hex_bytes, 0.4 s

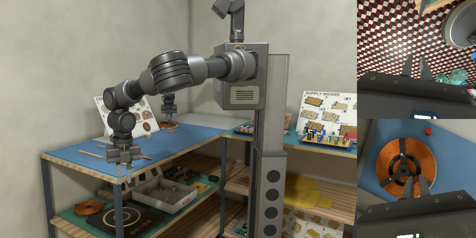R -70 415 2000, -1 93 38, 100 0 3, 15. L -190 399 915, 0 100 0, 94 0 34, 20. Base. Camera 1312, 0 20 98, 100 1 0

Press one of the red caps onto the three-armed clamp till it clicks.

7EB80583180E7F8808EF8800800800800800800D1F800800800
